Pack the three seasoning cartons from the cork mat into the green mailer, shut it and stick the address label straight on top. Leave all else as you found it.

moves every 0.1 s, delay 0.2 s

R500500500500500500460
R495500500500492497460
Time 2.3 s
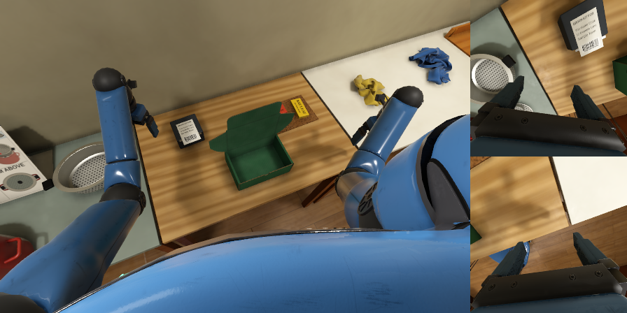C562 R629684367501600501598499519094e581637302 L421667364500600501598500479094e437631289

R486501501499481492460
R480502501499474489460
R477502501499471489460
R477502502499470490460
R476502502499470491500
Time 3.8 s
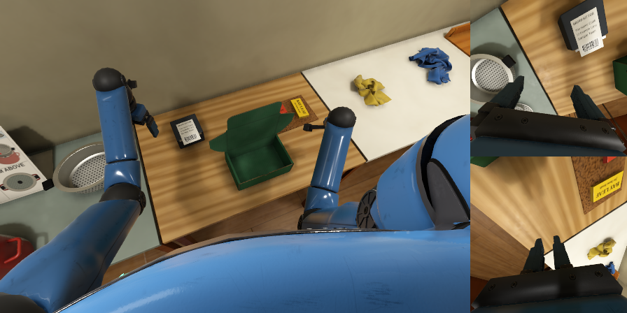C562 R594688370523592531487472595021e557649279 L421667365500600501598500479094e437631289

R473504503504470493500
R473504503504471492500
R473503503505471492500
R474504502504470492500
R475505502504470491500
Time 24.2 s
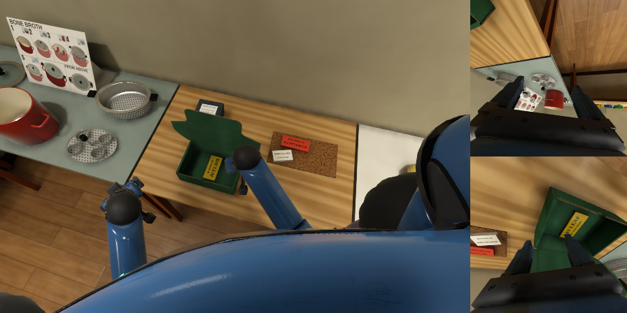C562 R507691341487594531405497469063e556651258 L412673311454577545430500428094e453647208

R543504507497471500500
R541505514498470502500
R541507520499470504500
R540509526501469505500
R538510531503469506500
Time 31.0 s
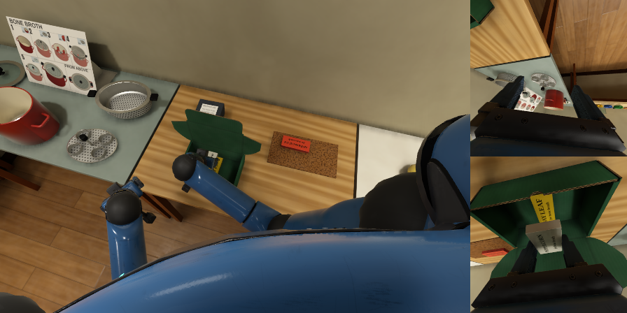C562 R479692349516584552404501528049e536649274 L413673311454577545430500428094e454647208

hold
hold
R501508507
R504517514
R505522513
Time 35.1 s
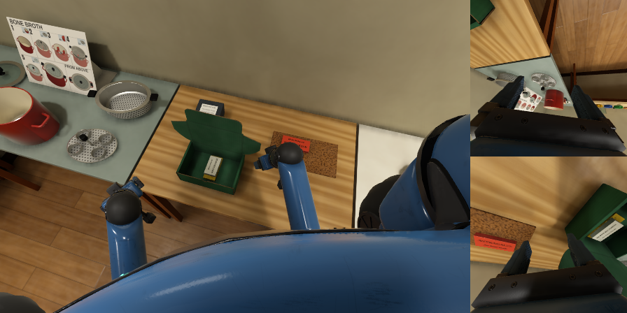C562 R533695348485592535407498464072e554650250 L413673311454577545430500428094e453647209

R539505532502475502500
R537504533503475502500
R536504533504475503500
R535505533504475505500
R535505533505476506500
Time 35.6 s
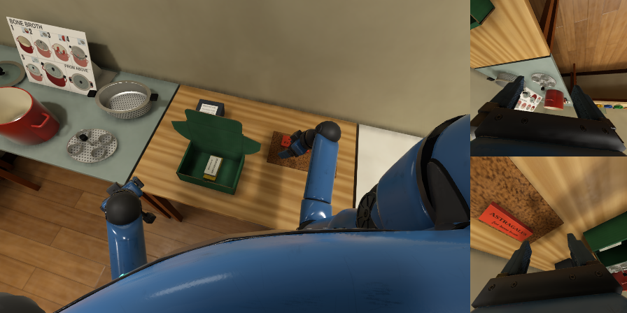C562 R557698366466591525436497424072e555650274 L413673311454577545430500428094e453647208

R533504531506478507500
R520502519505486504500
R507501506502495501500
hold
hold
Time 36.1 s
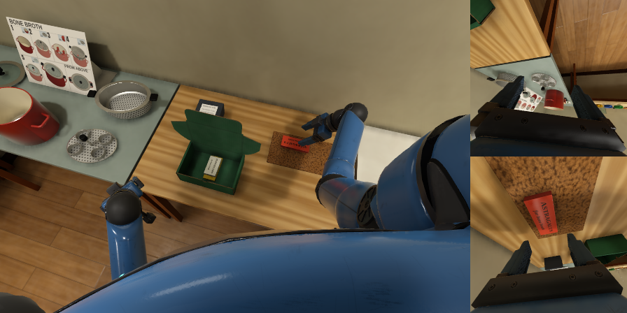C562 R574700381448584516471500404072e570641300 L412673311454577545430500428094e453647208

hold
hold
hold
R500501501
hold
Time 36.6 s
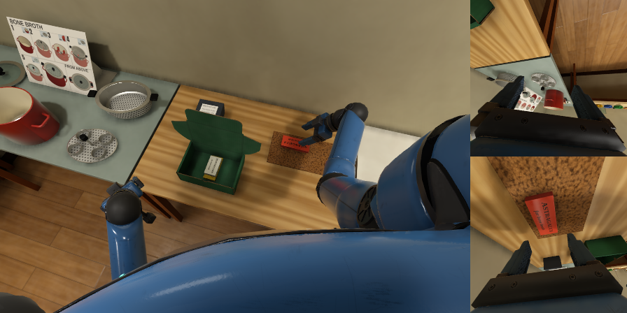C562 R574700382448584516471500404072e571641301 L413673311454577545430500428094e453647209

hold
R499499499
hold
R498506501
R494517503
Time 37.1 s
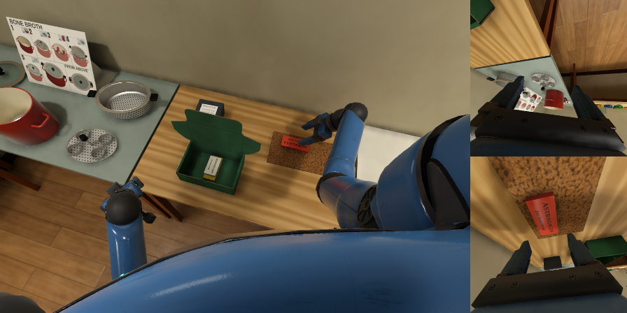C562 R574700382448584516471500404072e570641301 L413673311454577545430500428094e453647208

R491525504
R491527503
R493525503
R495522502
R497519501
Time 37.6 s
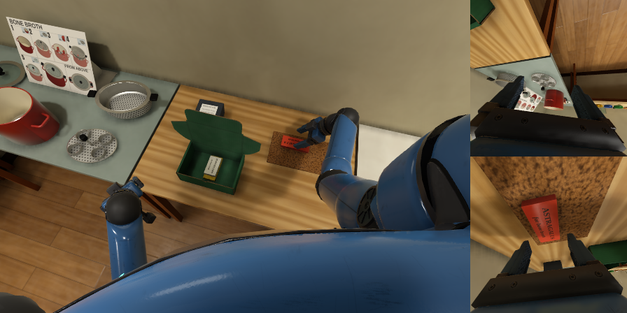C562 R571710383448584515471500404072e570640303 L413673311454577545430500428094e453647208

R499514500
R500508500
hold
R500501500
hold
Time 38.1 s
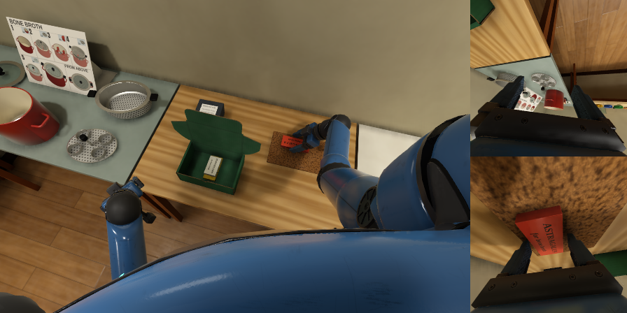C562 R569719384448584516471500404072e571638307 L413673311454577545430500428094e453647208

hold
hold
R500499500500499500500
R501499500
hold
hold
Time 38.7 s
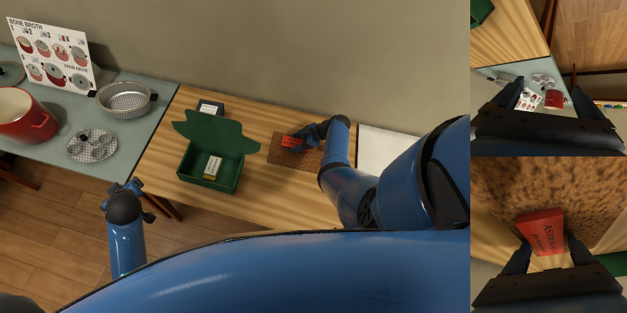C562 R569719384448584515472500404072e571638307 L413673311454577545430500428094e453647208

R500499500
hold
R500500500500500500497
R500500500500500500496
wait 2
R500500500500500500497
hold
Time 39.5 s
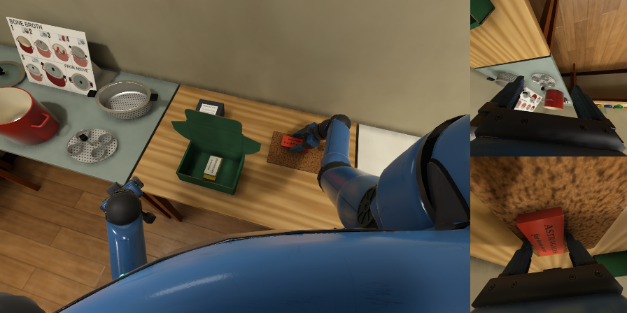C562 R569719384448584515472500404068e571637307 L413673311454577545430500428094e453647208

R500499500500500500497
hold
R500500499500500500497
hold
R500500500500500500497
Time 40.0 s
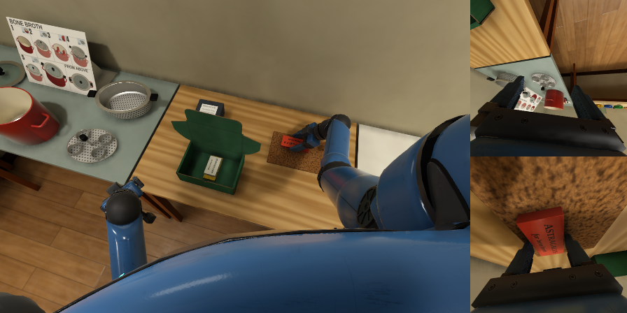C562 R569719384448584515472500404059e571637308 L413673311454577545430500428094e453647208

hold
R500499500500500500497
hold
R500498500
R499486498498502499500
R496473494495504497500
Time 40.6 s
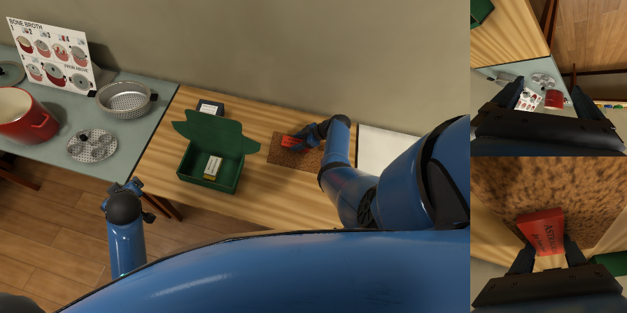C562 R569719384448584515472500404055e571637307 L413673311454577545430500428094e453647208

R486472481490508495500
R475477467485514494500
R469483459484517494500
R467487456486518495500
R467488456489519496500
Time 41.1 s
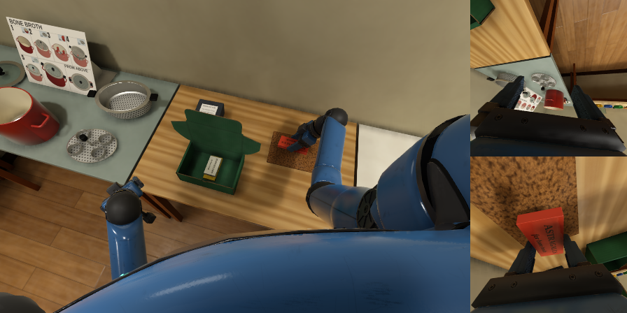C562 R562707374457590508456487411055e564644296 L413673311454577545430500428094e453647208

R467487457490519496500
R467486459491520496500
R466485460492522496500
R463484463493524496500
R461483468494525495500
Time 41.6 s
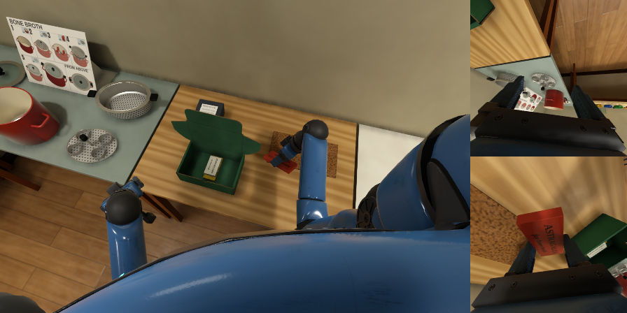C562 R544700351468595505426478437055e554651272 L413673311454577545430500428094e453647208

R458483475497526494500
R456484482499527493500
R453488491502526493500
R450492500506524493500
R448496508509522494500
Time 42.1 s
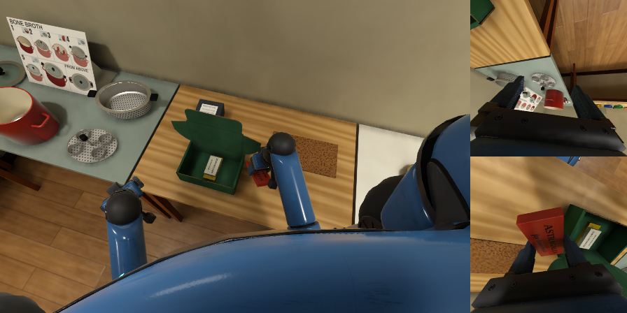C562 R522691337484598512403486481055e554650256 L413673311454577545430500428094e453647209

R448499513511519494500
R448502517514516494500
R449504519516514494500
R450506520518513494500
R453506519518511495500
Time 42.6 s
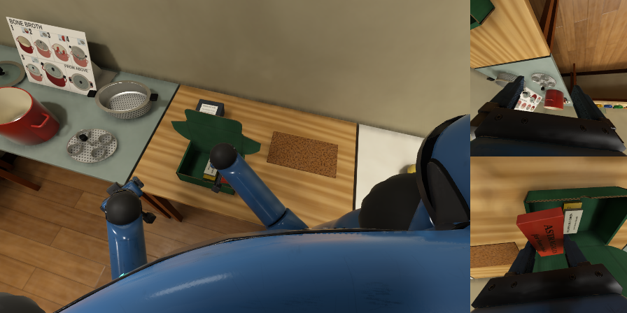C562 R494690342505594535401499516055e550651266 L413673311454577545430500428094e453647208

R469503512512506497500
R489500505505501499500
hold
hold
hold
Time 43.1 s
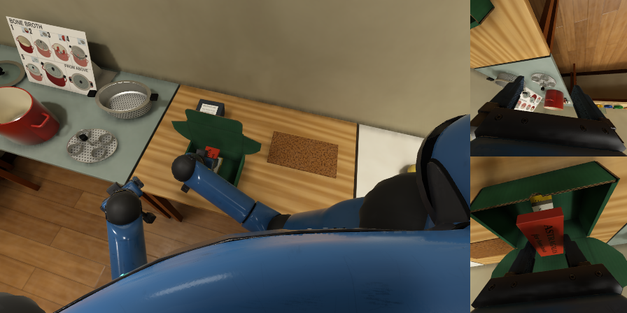C562 R478692349516583553404501529055e536649274 L413673311454577545430500428094e454647208

hold
R502509507
R504519513499500500500
R505524513
R504526509
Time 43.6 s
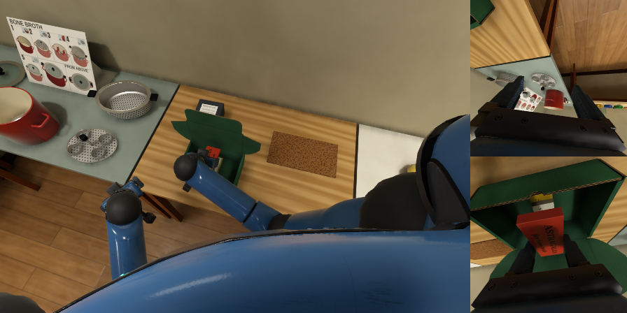C562 R479695351516584552404500528055e536649275 L413673311454577545430500428094e453647208

R503528506
R501527504
R500521502
R500513501
R500506500
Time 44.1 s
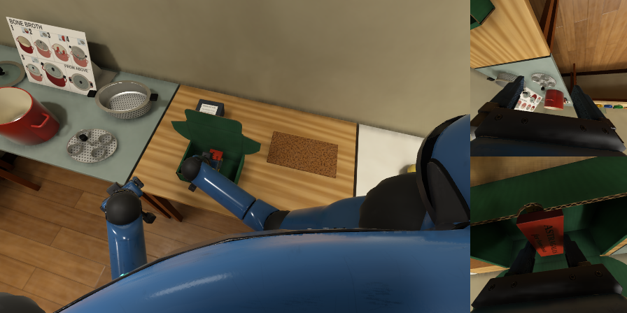C562 R480708355516584552404501528055e534648277 L413673311454577545430500428094e453647208

hold
hold
R501500500500500500511 L500500500500500500460
L500500500500500500460
L500500500500500500460
R500500499
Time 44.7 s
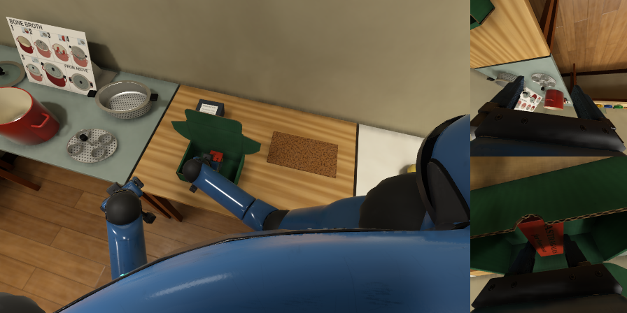C562 R481712355516584552404500528055e534648277 L413673311454577545430500428094e453647208

L500499500500500500460
L500499500500500500460
L500500500500500500465
hold
hold
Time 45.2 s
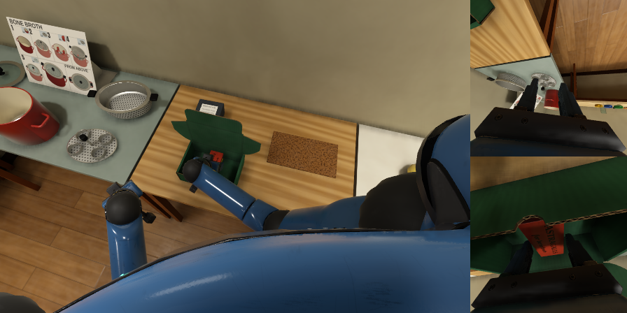C562 R481712355516584552404500528066e534648277 L413673311454577545430500428034e453647209

hold
R500497500
R499487498
R499475495
R498465489500498500500
R500462484501495500500 L502500502500502500500
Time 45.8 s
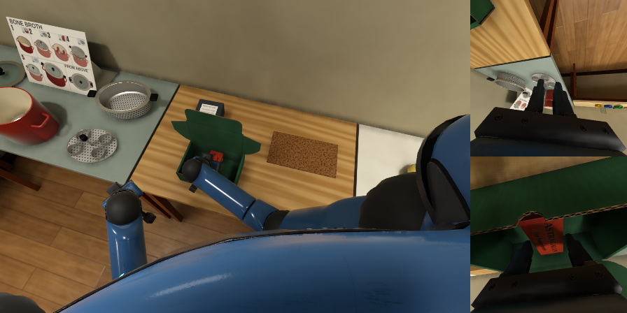C562 R480710355516584552404500528066e535648277 L413673311454577545430500428021e453647208

R516472484503490500500 L513507517499510500500
R532484487504484500500 L525514533498519500500
R541493490504483500500 L532516541498523499500
R544497492503484500500 L533516542498524499500
R544498492504484500500 L532517541498524499500
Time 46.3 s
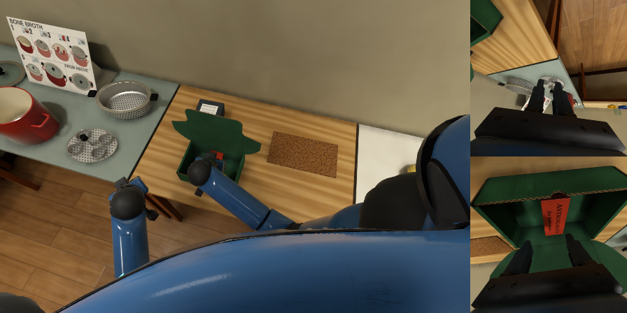C562 R487694348507582557401499513066e547651268 L418677319461577550421499439021e452648213

R543496491504483500500 L531518540498524499500
R542494490504483499500 L531517539498524499500
R538493490504484499500 L531517539498524499500
R523496494503490500500 L532517539498525499500
L532517539498525499500
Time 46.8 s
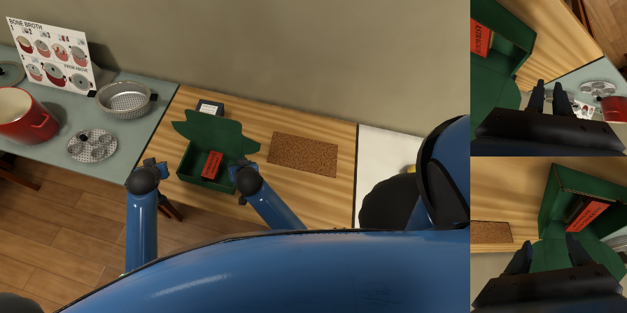C562 R508692343490579561401499485066e567648245 L433685339484580558403498475021e449651228

R500500501 L531517539497524499500
L529516537497522499500
R500500500 L518509522499514499500
L506502506
hold
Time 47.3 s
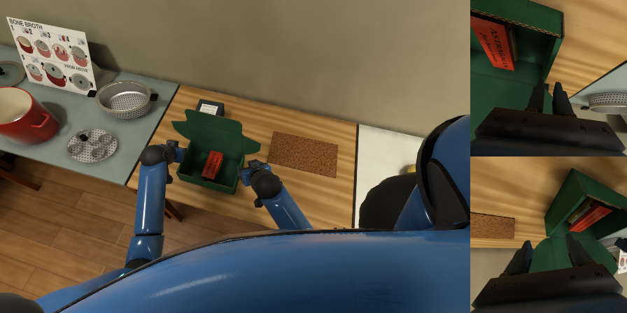C562 R516690341482577562404500473066e569645238 L450695360511583555402499520021e448649250

L500499498500500500500
hold
hold
R500501501 L499501502
R500501501 L499501502
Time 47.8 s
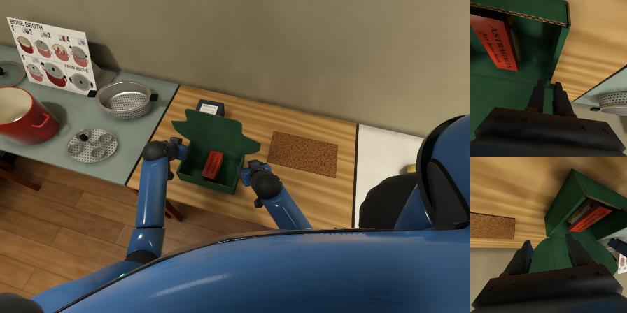C562 R516690342483577562404500473066e569645238 L453696364516583554404500528021e448649253

hold
hold
hold
L501512503
L502524507
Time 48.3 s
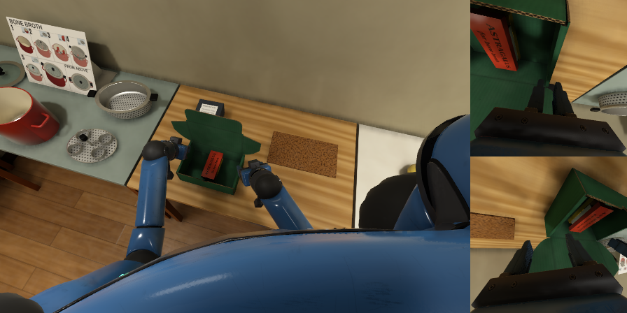C562 R516691341483577562404500473066e569646238 L453696364516583554404500528021e448649253

L503527509
L503524507
L506519504
L509513501
L516507497
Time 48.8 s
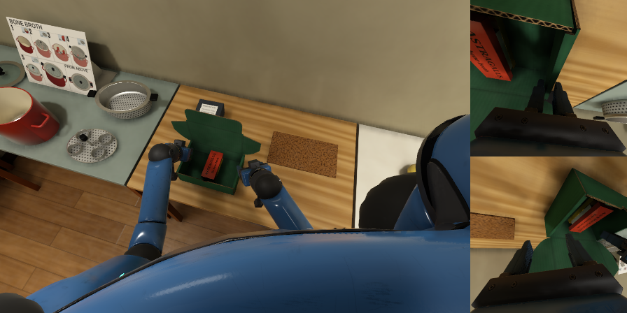C562 R516691341483577562404500473066e569645237 L454707367516583553404500528021e448648256

L522503494
L527501492
L528499492
L520498495
L510495497
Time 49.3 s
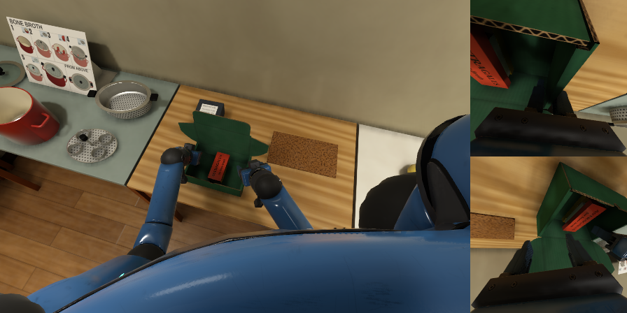C562 R516691341483577562404500473066e569646238 L464711366516583554404500528021e450648256

L501485496
L496474493
L495466490
L496464489
L498477492
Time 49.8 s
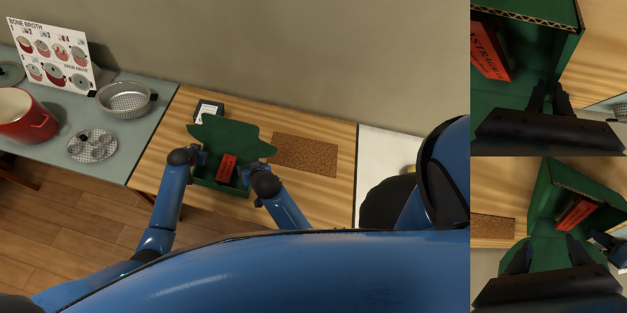C562 R516691341483577562404500473066e569645237 L469705363516583554404500528021e451649252

L499492497
hold
hold
R499500500500500500497 L489496501503504499513
R500499500500500500496 L479492501506508498500
